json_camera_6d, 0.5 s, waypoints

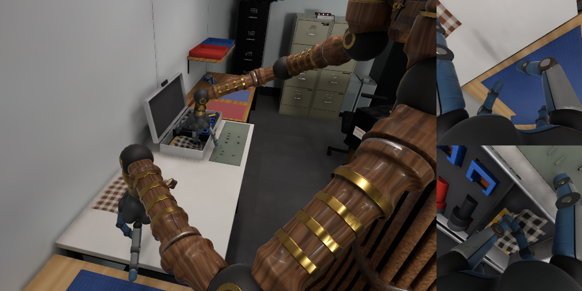R -124 -45 1502, -15 70 70, -29 65 -70, 0, tips 0 -5 181, 119 0 176, 0 13 182, -115 0 177. L -222 275 812, -6 85 53, 100 5 3, 50, tips 0 35 179, 146 0 157, 0 -34 179, -143 0 160. Base. Camera 1640, 6 -85 -53
{"right": {"position": [-0.124, -0.045, 1.502], "rotation": [0.945, 0.309, -0.106, -0.291, 0.649, -0.703], "gripper": 0.000, "thumb": [0.000, -0.005, 0.181], "index": [0.119, 0.000, 0.176], "middle": [0.000, 0.013, 0.182], "ring": [-0.115, 0.000, 0.177]}, "left": {"position": [-0.222, 0.275, 0.812], "rotation": [-0.001, -0.528, 0.849, 0.998, 0.052, 0.033], "gripper": 0.050, "thumb": [0.000, 0.035, 0.179], "index": [0.146, 0.000, 0.157], "middle": [0.000, -0.034, 0.179], "ring": [-0.143, 0.000, 0.160]}, "base": [0.000, 0.000, 0.000]}

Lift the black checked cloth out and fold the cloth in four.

{"right": {"position": [-0.133, -0.081, 1.469], "rotation": [0.900, 0.349, -0.262, -0.425, 0.558, -0.713], "gripper": 0.000, "thumb": [0.000, 0.021, 0.166], "index": [0.117, 0.000, 0.177], "middle": [0.000, -0.024, 0.156], "ring": [-0.116, 0.000, 0.176]}, "left": {"position": [-0.221, 0.275, 0.812], "rotation": [-0.001, -0.529, 0.848, 0.998, 0.051, 0.033], "gripper": 0.050, "thumb": [0.000, 0.035, 0.179], "index": [0.146, 0.000, 0.157], "middle": [0.000, -0.034, 0.179], "ring": [-0.147, 0.000, 0.156]}, "base": [0.000, 0.000, 0.000]}
